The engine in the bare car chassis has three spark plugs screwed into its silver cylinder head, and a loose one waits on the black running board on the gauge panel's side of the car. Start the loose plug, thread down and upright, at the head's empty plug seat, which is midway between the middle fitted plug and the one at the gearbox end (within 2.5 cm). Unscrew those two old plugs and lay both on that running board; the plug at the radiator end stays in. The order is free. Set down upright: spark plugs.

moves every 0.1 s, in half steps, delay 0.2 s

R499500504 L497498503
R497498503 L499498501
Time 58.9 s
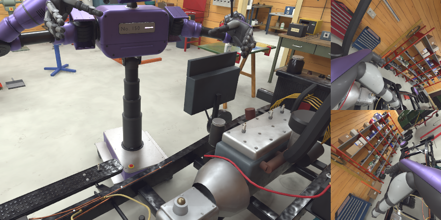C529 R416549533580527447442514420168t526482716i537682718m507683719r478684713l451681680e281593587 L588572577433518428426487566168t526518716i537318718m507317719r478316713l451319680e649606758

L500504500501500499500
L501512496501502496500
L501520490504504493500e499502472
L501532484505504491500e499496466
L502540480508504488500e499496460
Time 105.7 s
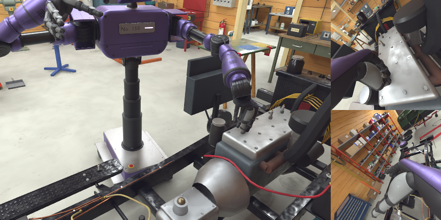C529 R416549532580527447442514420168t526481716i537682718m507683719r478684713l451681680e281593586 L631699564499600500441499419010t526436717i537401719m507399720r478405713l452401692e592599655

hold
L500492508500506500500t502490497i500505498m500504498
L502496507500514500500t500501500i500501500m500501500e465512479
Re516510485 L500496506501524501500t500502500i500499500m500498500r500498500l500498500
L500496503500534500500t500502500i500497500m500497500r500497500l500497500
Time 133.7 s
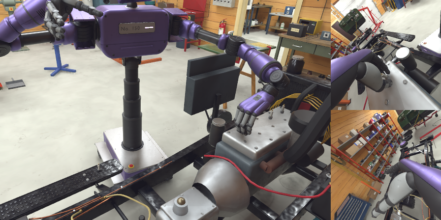C529 R416549532580527446442514420168t526481716i537682718m507683719r478684713l451681680e281593587 L631698567499600498592502539026t526444718i537392720m507392720r478391713l452388691e625604687

hold
L497498503501494499500t500495500i500506499m500506499r500506500l500505500
L497498503500490497500
L499496504499486499500i500505500m500506500r500506500l500505500
L499496504497480500500t500501500i500504500m500505500r500506500l500505500
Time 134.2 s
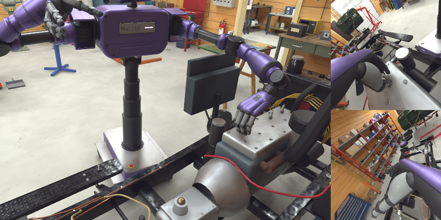C529 R416549532580527447442514420168t526481716i537682718m507683719r478684713l451681680e281593587 L631698566500600500591500542020t526441718i537395719m507395719r478394713l452390691e626604688

L497496503499470501500i500499500m500505500r500506500l500505500
L497496503499458501500m500505500r500506500l500505500
L500496503497448500500t501495499i500502500m501501500l500505500e527496547
L499496504496442502500t501487496i499508498m501502498
L499494504496442502500t502479494i499512497m501504497
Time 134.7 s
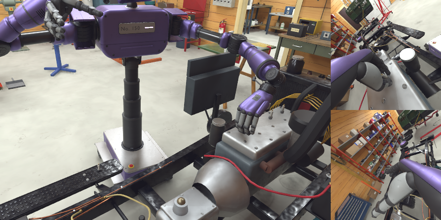C529 R416549532580527447442514420168t526481716i537682718m507683719r478684713l451681680e280593587 L630699566501600502575498566017t526442718i537397719m506401720r478403713l452398691e635601702

L497494503493446502500t502479493i499511496m500507496e517482532
L496494502493452502500t502481494
L496492502494456500500t502481494m500508497
L497492500497460500500
L497492500499464499500e491470478
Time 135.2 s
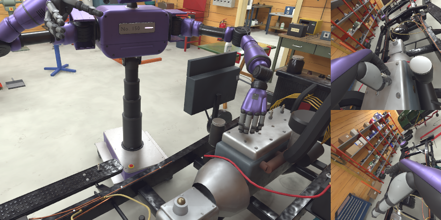C529 R416549533580527447442514420168t526481716i537682718m507683719r478684713l451681680e281593587 L630699566501600501532499595011t526437717i537400719m507400719r478404713l452401691e641590715

L497494500499468499500e486468465
L497492500499468499500
L497494500500468500500
L497494500501468499500
L496494499501466499500e486508465
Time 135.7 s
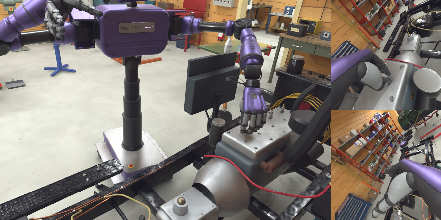C529 R416549533580527447442514420168t526481716i537682718m507683719r478684713l451681680e280592587 L630699566500600500498500600011t525437717i537400719m506400719r478404713l452401691e641578715

L496494499500462497500e489528465
L496494499501456499500e490542464
L497494497501450499500
L500494497501442499500
L498494496503436497500
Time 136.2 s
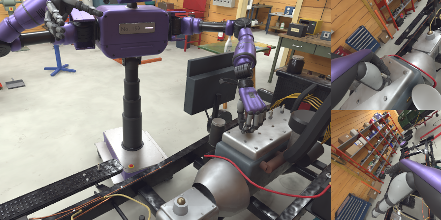C529 R416549533580527447442514420168t526481716i537682718m507683719r478684713l451681680e281594586 L630699566499600500460500592011t525437717i537400719m506400719r478404713l452401691e640581712

L500494497504426498500t504480494i499510497r500501500
L501494496504414498500e436522381
Re512508490 L503494494504404498500e420520366
L501494496506400497500
L501494496507402496500
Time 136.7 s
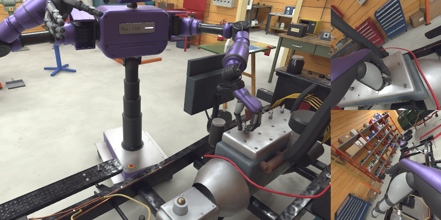C529 R416549533580527446442514420168t526481716i537682718m507683719r478684713l451681680e281594586 L630699565498600498414499551011t525438717i536401719m506401719r478405713l452401691e634583699

L501496499508408497500e385546365
L501496499506418497500e384536378
L501494501506428497500
L500494503503438497500
L500494503503446497500i500510497m501509496l500501500
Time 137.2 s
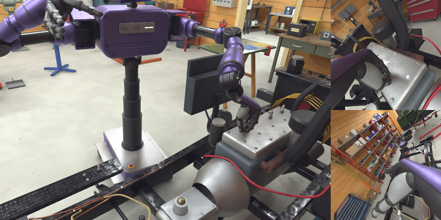C529 R416549532580527446441514420168t526481716i537682718m507683719r478684713l451681680e281593586 L631698564498600499410498457010t526437717i536402719m506400720r478405713l452401691e608591667

L500492506503454497500
L499490507501462499500
L497488509500474497500
L497488509500488497500
hold
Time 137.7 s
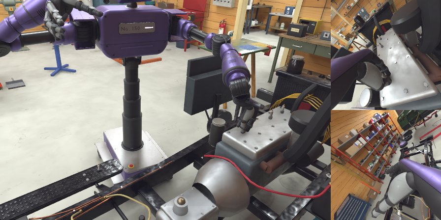C529 R416549532580527446442514420168t526481716i537682718m507683719r478684713l451681680e281593586 L631698564498600501438500421009t526436717i537402719m506399720r478405713l452402691e592599655

L497488509
hold
L497490509500504500500t502489497i499506498m501506497
L499494507500508500500t500498500i500501500m500501500
L499496507499516501500t500501500i500499500m500499500r500499500l500499500
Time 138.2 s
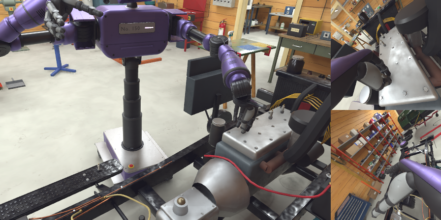C529 R416549532580527447442514420168t526481716i537682718m507683719r478684713l451681680e281593587 L631698564500600501441500420009t526436717i537402719m506399720r478405713l452402691e592599654

L499496504499526501500t500502500i500497500m500497500r500497500l500497500e499500499
L497498503500538503500t500503499i500496499m500496499r500495500l500495500
L496496502501550501500t500505500i500492500m500492500r500491500l500491500
L496498504501558501500t500506500m500495499r500488500l500488500
L496498504500566503500t500504501r500491500l500491500e545482537
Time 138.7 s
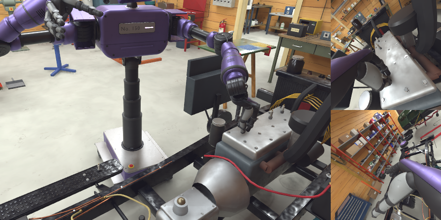C529 R416549532580527447442514420168t526481716i537682718m507683719r478684713l451681680e280593587 L632698564501600500422501437017t526440717i537398719m506395720r478402713l452398691e603593663

L495498506502572504500t500501500
L496496504499582504500e562480563
L495496506499592504500t500499500m501501500
L496496507499598504500e571490591
L497496509499600504500e566494594
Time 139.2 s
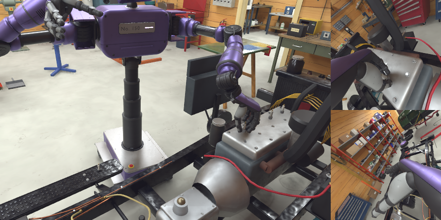C529 R416549532581527447442514419168t526481716i537682718m507683719r478684713l451681680e280593588 L631698564502600501400502503026t526444717i537393719m506391719r478391713l452388691e623583682

L495496509499594504500e557502589
L497494509497584506500e547512576
L497496509496572507500e533520558
L502494507495564506500e520510540
L500494506494556503500e509502522
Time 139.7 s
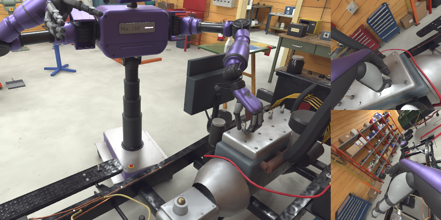C529 R416549533580527447442514420168t526481716i537682718m507683719r478684713l451681680e280593587 L629699565502600503435499576025t526444717i537392719m507392719r478391713l452388691e636580703

L503494506494548503500
L502496504496542504500
L504498504497538503500
L504496504497534503500
L502494504497532503500e497540483
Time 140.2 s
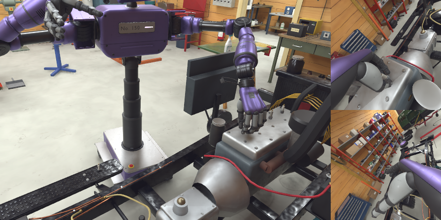C529 R416549533580527447442514420168t526481716i537682718m507683719r478684713l451681680e280593588 L629698566501600502483498599025t526444717i537392719m507392719r478391713l452388691e640579713

L500496503496532502500
L500498503499534501500
L502498504499536501500
L499496504500538503500
L500500506500542503500
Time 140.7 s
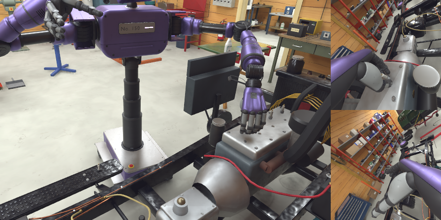C529 R416549533580527447442514420168t526481716i537682718m507683719r478684713l451681680e281593587 L630698566502600501522499598025t526444717i537392719m507392719r478391713l452388691e642589715

L500500503500546503500e471560440
L502500504500550503500
L500498503501554501500
L499498504503558500500
L499500504503558500500
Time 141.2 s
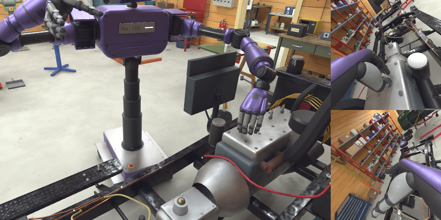C529 R416549533580527447442514420168t526481716i537682718m507683719r478684713l451681680e281593587 L631698566501600499558500581025t526444717i537392719m507392719r478391713l452388691e639598710

L497500506503552500500e413524362
L495502506506540500500
L494496503506524497500
hold
hold
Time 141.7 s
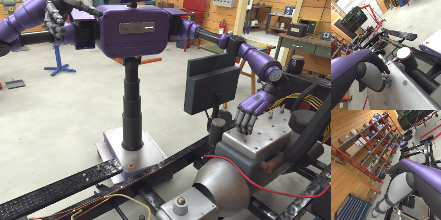C529 R416549532580527446442514420168t526481716i537682718m507683719r478684713l451681680e281593587 L631698566499600498591502541025t526444717i537392719m507392719r478391713l452388691e625605687

L499498507
hold
L497498506500496500500t500496500i500505500m500505500r500506500l500505500
L496496504500492500500
L499496504500488500500t500496500i500505500m500505500r500506500l500505500
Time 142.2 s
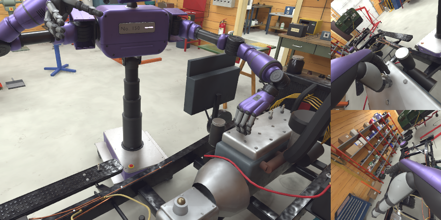C529 R416549532580527447442514420168t526481716i537682718m507683719r478684713l451681680e281593587 L631698567500600500592500540025t526444717i537393719m507393719r478391713l452388691e625604687

L499496504499484499500t500496500i500505500m500505500r500506500l500505500
L497498503497476500500t500496500i499500500m500505500r500506500l500505500
L497498503497464500500t500501500m500505500r500506500l500505500
L499498501499454501500t501495498i500503499m500500499l500505500e520500537
L497496503496444502500t501487496i500509498m500502498
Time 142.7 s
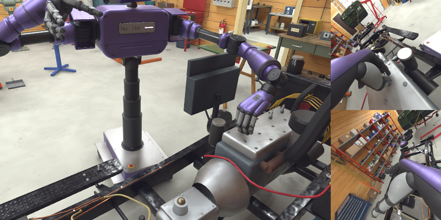C529 R416549532580527447442514420168t526481716i537682718m507683719r478684713l451681680e280593587 L631698567502600501584498555014t526440718i537398720m507400720r478402713l451397691e632603697

L497496503496442502500t502478493i500512496m500504497
L497494503494444503500t503478493i499512496m500506497e518486536
L496494502494450503500
L496494502494454500500
L497494500496458499500e498472496
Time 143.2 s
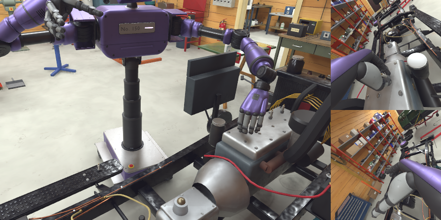C529 R416549533580527447442514420168t526481716i537682718m507683719r478684713l451681680e281593587 L630699567501600502545498589011t525437717i537400719m507400719r478404713l451401691e640594713

L497494500497462500500
L496494499499466499500
L496494499499468499500e486470465
L496494499499468499500
L496494499500468497500
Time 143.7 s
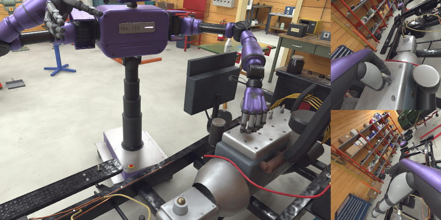C529 R416549533580527447442514420168t526481716i537682718m507683719r478684713l451681680e280593587 L630698566500600501511499599011t525437717i537400719m507400719r478404713l451401691e642584716

L496494499501466499500e483496460
L497494497501464499500e487520464
L497496497501460499500e490538466
Re515508487 L497496497501454499500e487544461
L497496497501446499500
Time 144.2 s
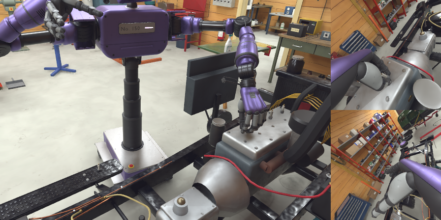C529 R416549532580527447442514420168t526481716i537682718m507683719r478684713l451681680e281593587 L630698566500600500477500597011t525437717i537400719m507400719r478404713l451401691e640577714

L498496496501438499500
L500496494503428497500t505479494
L501496496503416497500e441516385
L503496494506408497500
L503496494506402497500e409528358
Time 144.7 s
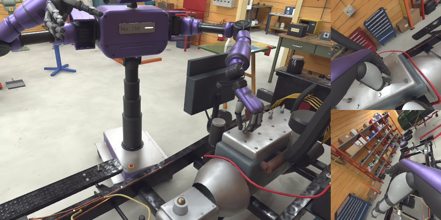C529 R416549533580527446442514420168t526481716i537682718m507683719r478684713l451681680e281593587 L630698565499600499423500563011t525438717i537400719m507400719r478404713l451401691e635583701

L504496496506402497500t503478493
L503496497506406497500e390546362
L503496500507414498500e385542371
L503496500506422497500e384540387
L501496501504432496500
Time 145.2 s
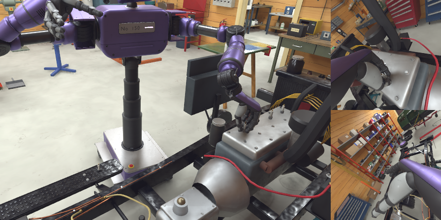C529 R416549533580527446441514420168t526481716i537682718m507683719r478684713l451681680e281593586 L631698564498600498403498477011t523438717i537401719m507400719r478404713l451401691e615589673

L502494504504442496500
L502494507503450497500t505480494m501508497
L500490508501460499500
L499488510500470497500
L498488511500484497500i499510497m501510497r500501500l501501500
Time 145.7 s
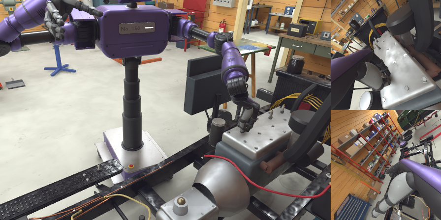C529 R416549532580527446441514420168t526481716i537682718m507683719r478684713l451681680e281593587 L631698564498600501432499426010t524436717i537402719m507398719r478404713l451401691e595597657

L496488510
hold
hold
L497494509500506500500t502485495i499508497m500507496
L499498507500512500500t501495499i500503499m500502499
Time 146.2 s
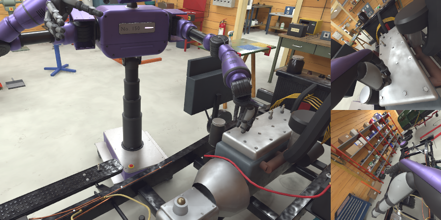C529 R416549532580527447442514420168t526481716i537682718m507683719r478684713l451681680e280593587 L631698564499600501440500420010t526436717i537402719m507399720r478405713l452402691e592598655

L497498506500524500500t500501500i500499500m500499500r500499500l500499500e488506492
L497498503500534500500t500502500i500497500m500497500r500497500l500497500
L499498501499546501500t500503500i500496500m500496500r500496500l500496500
L497500503500556503500t500503499i500495500m500495500r500495500l500495500
L496498504500564503500t500506500i500494500m500495500r500488500l500489500e547482541
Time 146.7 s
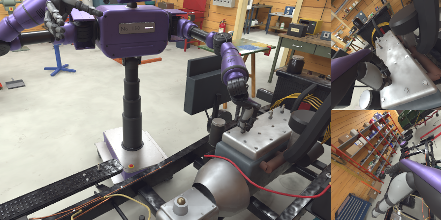C529 R416549533580527447442514420168t526481716i537682718m507683719r478684713l451681680e280593587 L632698564501600501428501431014t526439718i537400719m507398720r478404713l452401691e599595659

L493498504500572503500t500506500i500495500
L493496504500582503500t500504500m500499499r500493500e560480561
L493500504502592504500t501500500e565480574
L495500506500600506500e570484587
L495498509499602504500e570494598
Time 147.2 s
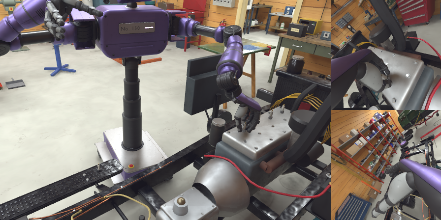C529 R416549532581527447442514419168t526481716i537682718m507683719r478684713l451681680e280592588 L631698564502600501401502489028t526446717i537393719m507392720r478391713l452389691e617585676

L495496509497596506500e563502597
L496496510497586506500t500499500e548512580
L497498509496576504500e536520564
L500496506495568506500e521512545
Re526516475 L500498506495558506500e514502524
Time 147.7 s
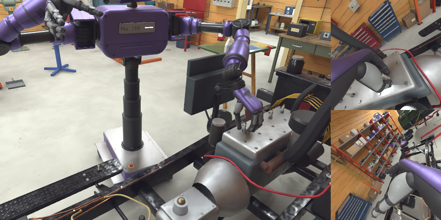C529 R416549533581527447442514419168t526481716i537682718m507683719r478684713l451681680e280593588 L630698565502600503432499573026t527445717i537392719m507392719r478391713l452388691e635579702

L500494506494550503500
L500496506496542502500
L502496504497538503500
L502498504497536503500
L500500503497534503500
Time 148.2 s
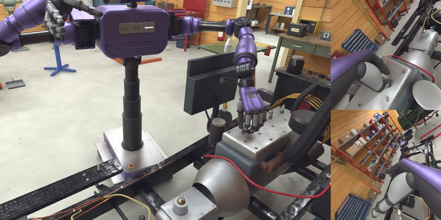C529 R416549533580527447442514420168t526481716i537682718m507683719r478684713l451681680e280593587 L629698566502600502481499598026t527444717i537392719m507392719r478391713l452388691e640578713

L500498503497532503500
L502498504497534503500e494552478
L500498506499536501500
L499498504499538501500
L499502504500540503500
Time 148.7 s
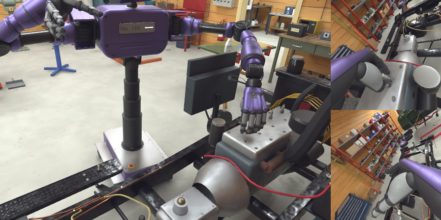C529 R416549532580527447442514420168t526481716i537682718m507683719r478684713l451681680e280593587 L630698566501600501517499599026t527444717i537392719m507392719r478391713l452388691e642585716

L500502503500544503500
L500500503500550503500
L499500504501554501500
L497502503501558501500e439544386
L497502503503558500500
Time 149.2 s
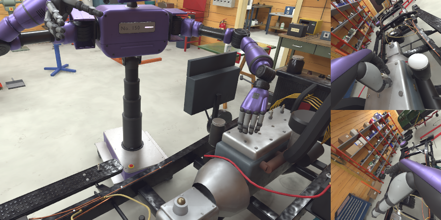C529 R416549533580527447442514420168t526481716i537682718m507683719r478684713l451681680e280592587 L631697566501600499561500579026t527444717i537392719m507392719r478391713l452388691e638600708

L497500503504554498500
L496498504504542498500
L493500507504528498500
L495502506506512497500
hold
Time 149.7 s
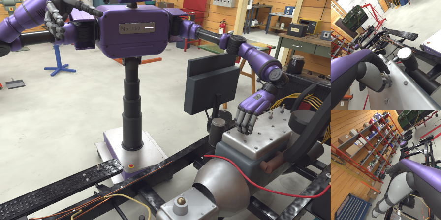C529 R416549532580527446442514420168t526481716i537682718m507683719r478684713l451681680e281593586 L631697566499600497590502544026t527444717i537392719m507392719r478391713l452388691e628605691

hold
hold
L497496503500494500500t500496500i500504500m500505500r500506500l500505500
L497496503500488500500
L499498504499484499500i500505500m500505500r500506500l500505500
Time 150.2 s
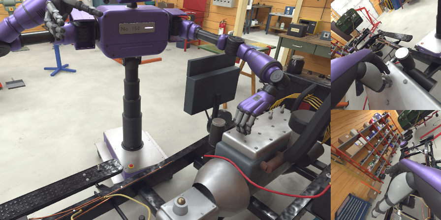C529 R416549532580527447442514420168t526481716i537682718m507683719r478684713l451681680e281593587 L631698567500600500592500539026t527444717i537392719m507392719r478391713l452388691e625605687

L499496504499482499500t500497500i500505500m500505500r500506500l500505500e494506495
L497496503497470500500i500505500m500505500r500506500l500505500
L499496501497458500500t500497500i500500499m500505500r500506500l500505500
L499496504496448502500t500501500i500499500m500505500r500506500l500505500e528498543
L497496503496442502500t500493498i499505499m500502499r500503500
